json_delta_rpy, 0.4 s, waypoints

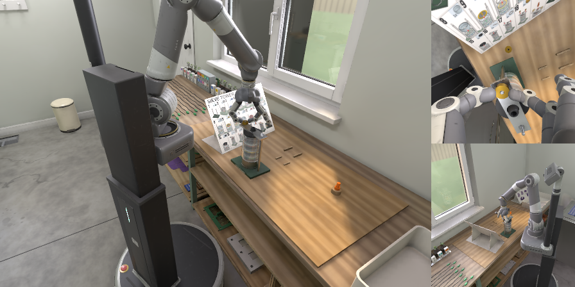R 423 -157 229, 0 1 -100, 69 -72 -1, 22, tips 0 -25 158, 30 107 170, 0 20 160, -30 107 170. Base. Camera -479 -742 780, 64 55 -53, 65 -76 0

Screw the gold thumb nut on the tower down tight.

{"arm": {"position": {"x": 0.4, "y": 1.1, "z": -0.9}, "rotation": {"roll": 0.0, "pitch": 0.0, "yaw": 27.3}, "grip": 0.23, "thumb": {"thumb_x": 0.0, "thumb_y": -5.7, "thumb_z": 0.0}, "index": {"index_x": 0.0, "index_y": 10.9, "index_z": -7.3}, "middle": {"middle_x": 0.0, "middle_y": 8.4, "middle_z": -0.1}, "ring": {"ring_x": 0.0, "ring_y": 10.9, "ring_z": -7.3}}}
